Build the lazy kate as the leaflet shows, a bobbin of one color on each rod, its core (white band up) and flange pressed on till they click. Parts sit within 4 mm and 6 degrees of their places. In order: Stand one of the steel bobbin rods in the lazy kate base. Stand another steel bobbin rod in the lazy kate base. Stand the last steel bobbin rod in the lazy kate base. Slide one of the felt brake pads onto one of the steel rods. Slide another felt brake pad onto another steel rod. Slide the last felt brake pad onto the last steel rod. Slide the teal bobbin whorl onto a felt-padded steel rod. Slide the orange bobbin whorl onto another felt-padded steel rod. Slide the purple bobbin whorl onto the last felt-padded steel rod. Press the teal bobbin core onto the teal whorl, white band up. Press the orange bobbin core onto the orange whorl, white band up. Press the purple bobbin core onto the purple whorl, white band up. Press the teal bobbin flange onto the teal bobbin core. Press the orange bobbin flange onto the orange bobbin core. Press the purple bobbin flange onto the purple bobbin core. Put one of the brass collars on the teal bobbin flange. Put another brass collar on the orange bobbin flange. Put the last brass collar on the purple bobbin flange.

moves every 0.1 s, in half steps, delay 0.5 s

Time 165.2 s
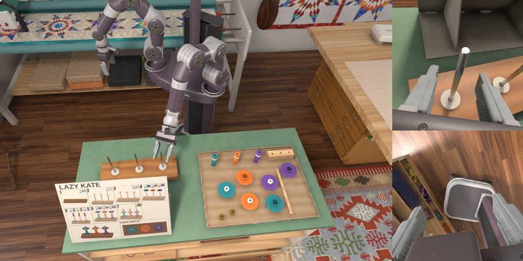C554 R383752545500600500515500599094e432646547 L466757398476557422404500529052e502663468

L502476499
hold
hold
hold
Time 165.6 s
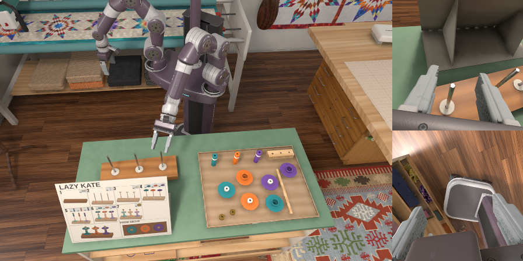C554 R383752545500600500515500599094e432646547 L466740398476557422404500529052e509652476

L528504487502494500500
L557512469502488500500
L581516457502484500500
L594520454504482499500
L603522454504478499500
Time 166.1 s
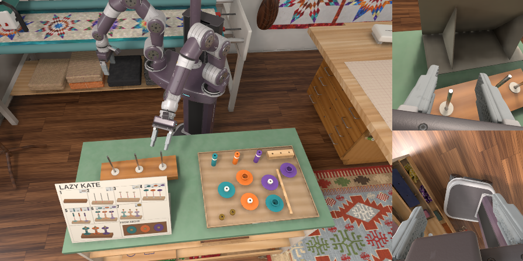C554 R383752545500600500515500599094e432646547 L466737398476558422404500529052e510651477

L605522454504478501500
L606524457504478501500
L605524459504478499500
L606526463504478499500
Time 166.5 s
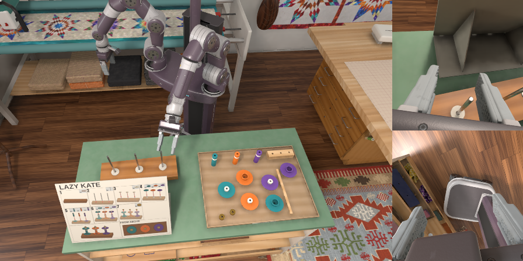C554 R383752545500600500515500599094e432646547 L478739391483559421402499520052e514652473

L606526463504478501500
L608526466504478501500
L607526468502480499500
L609526470502480499500
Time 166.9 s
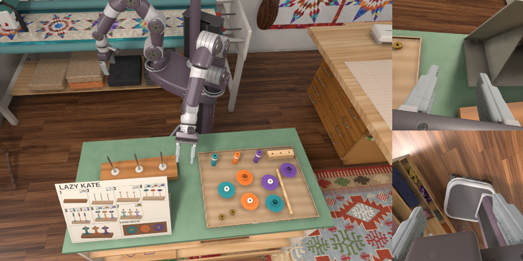C554 R383752545500600500515500599094e432646547 L500744381494562421400498506052e519655467

L608528472504478499500
L607530476504478499500e537522462
L607530476502480500500e539524462
L609528478502480500500e542528465
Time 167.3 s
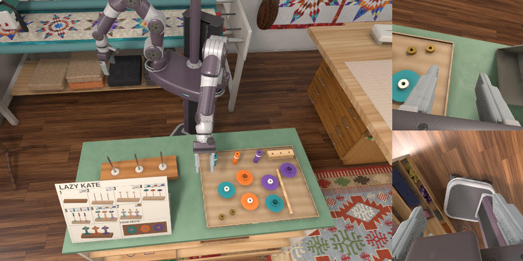C554 R383751545500600500515500599094e432646547 L522750374505564423400497491052e526660461

L608530480504480499500e543528468
L609530485504480499500e543532468
L607530484502480499500e545534468
L609532487502480500500e547536469
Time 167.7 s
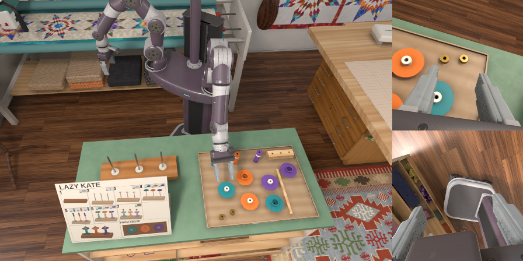C554 R383751545500600500515500599094e432646547 L544756368516566427403498477052e534665453

L606530488502480500497
L601530491502482499500
L593528493502484499500
L576522495502486500500
